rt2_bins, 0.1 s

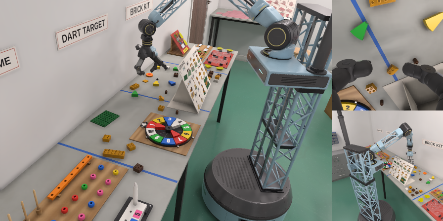R 745 -155 141, -3 -1 -100, -75 -66 3, 47, tips 0 -36 158, 30 125 157, 0 34 160, -30 124 157. Base. Camera 674 1365 826, -3 -85 -53, -100 0 6

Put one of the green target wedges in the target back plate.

0 138 135 118 128 128 114 176 128 128 128 128 128 128 128 128 128 128 128 128 128 128 128
